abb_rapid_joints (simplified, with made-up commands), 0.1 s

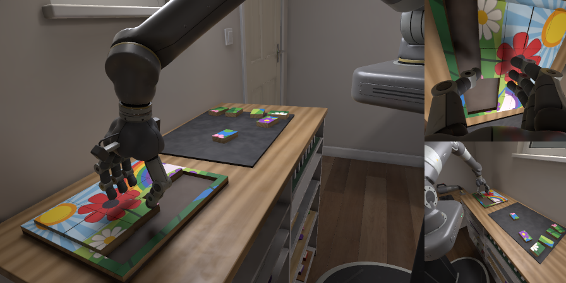R joints -88 61 -19 64 -6 56 31, 257 717 73, 20 11 -97, 86 47 22, 59, tips 0 -42 176, 30 40 178, 0 40 178, -30 40 178. Torso joints 844. Base. Camera -306 838 385, 81 -46 -36, -52 -85 -8
MoveAbsJ [-88.2,61.1,-18.8,64.4,-6.4,56.0,31.4], v10, fine, tool0;
g_MoveTo 59.0;
Set_thumb [0.0,-42.4,175.7];
Set_index [30.3,40.0,178.1];
Set_middle [0.0,39.9,178.3];
Set_ring [-30.3,39.9,178.3];
Set_torso [843.8];
Set_base [0.0,0.0,0.0];

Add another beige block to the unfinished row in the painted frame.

MoveAbsJ [-85.9,55.7,-17.7,72.8,-5.7,52.2,28.4], v400, fine, tool0;
g_MoveTo 59.2;
Set_thumb [0.0,-42.1,175.8];
Set_index [30.3,39.7,178.1];
Set_middle [0.0,39.7,178.4];
Set_ring [-30.3,39.6,178.3];
